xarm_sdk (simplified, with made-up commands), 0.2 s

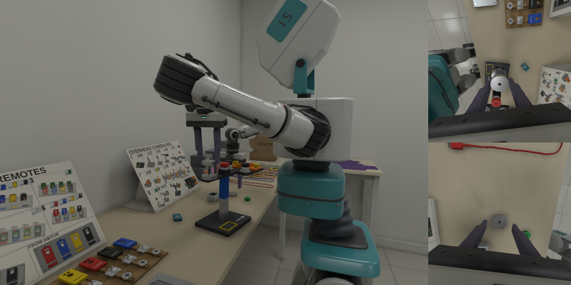R 422 -327 58, 0 0 -100, -99 12 0, 71. L 364 88 267, 2 -17 -99, 100 4 1, 51. Base. Camera 13 863 429, 39 -91 -12, -92 -39 0
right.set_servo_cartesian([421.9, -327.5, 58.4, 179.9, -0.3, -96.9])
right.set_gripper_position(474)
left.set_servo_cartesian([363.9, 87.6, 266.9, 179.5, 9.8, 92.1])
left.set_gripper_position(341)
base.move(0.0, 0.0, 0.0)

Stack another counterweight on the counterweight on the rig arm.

right.set_servo_cartesian([421.9, -327.5, 58.3, 179.9, -0.3, -96.7])
left.set_servo_cartesian([364.0, 87.6, 262.3, 179.5, 9.8, 92.1])
left.set_gripper_position(275)
